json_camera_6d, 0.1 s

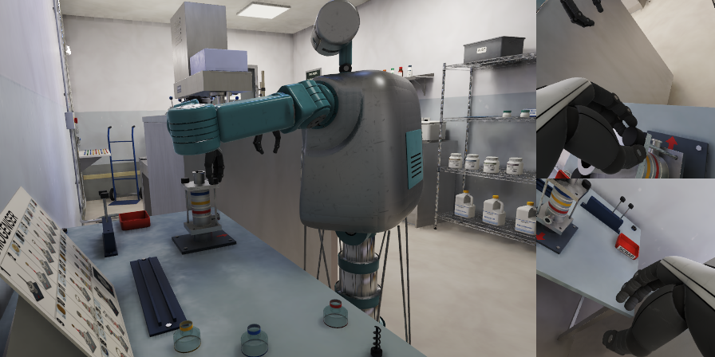R 1 -112 1397, 3 98 17, -98 6 -18, 38, tips 14 20 124, 24 73 125, 7 73 125. L -166 1 1079, 2 99 16, -26 16 -95, 24, tips 16 -28 124, 24 -68 125, 6 -66 125. Base. Camera 393, -3 -98 -18
{"right": {"position": [0.001, -0.112, 1.397], "rotation": [0.185, 0.166, -0.969, -0.982, 0.057, -0.178], "gripper": 0.038, "thumb": [0.014, 0.020, 0.124], "index": [0.024, 0.073, 0.125], "middle": [0.007, 0.073, 0.125]}, "left": {"position": [-0.166, 0.001, 1.079], "rotation": [0.965, 0.020, -0.260, -0.260, 0.163, -0.952], "gripper": 0.024, "thumb": [0.016, -0.028, 0.124], "index": [0.024, -0.068, 0.125], "middle": [0.006, -0.066, 0.125]}, "base": [0.000, 0.000, 0.000]}

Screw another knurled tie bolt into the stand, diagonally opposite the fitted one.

{"right": {"position": [0.001, -0.112, 1.396], "rotation": [0.184, 0.167, -0.969, -0.983, 0.057, -0.177], "gripper": 0.038, "thumb": [0.015, 0.020, 0.124], "index": [0.024, 0.073, 0.125], "middle": [0.007, 0.073, 0.125]}, "left": {"position": [-0.165, 0.001, 1.079], "rotation": [0.982, -0.063, 0.180, 0.188, 0.162, -0.969], "gripper": 0.017, "thumb": [0.015, -0.031, 0.124], "index": [0.024, -0.062, 0.125], "middle": [0.007, -0.062, 0.125]}, "base": [0.000, 0.000, 0.000]}
